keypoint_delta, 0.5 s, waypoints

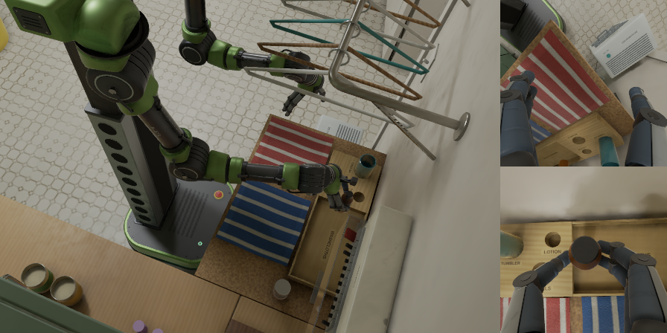R 359 1280 595, 52 83 -20, -33 -2 -95, 30, tips 0 -23 145, 12 25 147, -12 24 147. L 253 1274 963, -2 100 -1, 92 2 39, 126, tips 0 75 145, 12 -74 147, -12 -74 147. Base. Camera 2285, 4 87 48, 100 -4 0

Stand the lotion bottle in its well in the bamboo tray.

R571518553495500492507500519t500510497i500492498m500492498 L500500498500500503500500503 B499500500
